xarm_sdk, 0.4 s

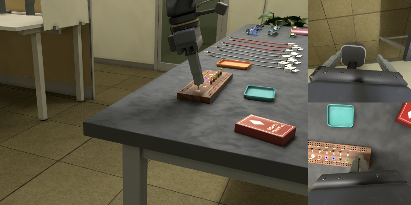R 598 -540 846, 11 -27 -96, -92 -38 0, 5. L 437 -89 986, 0 0 -100, 0 -100 0, 110. Camera -120 -908 1065, 78 53 -33, 57 -82 2
right.set_servo_cartesian([597.6, -540.0, 846.0, 179.8, -16.9, -67.5])
right.set_gripper_position(35)
left.set_servo_cartesian([437.2, -88.9, 985.9, -179.9, 0.1, 0.0])
left.set_gripper_position(850)

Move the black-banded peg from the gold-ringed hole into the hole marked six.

right.set_servo_cartesian([609.8, -541.2, 850.1, 179.9, -17.0, -67.5])
right.set_gripper_position(3)
left.set_servo_cartesian([437.3, -88.9, 985.8, -179.9, 0.1, 0.0])
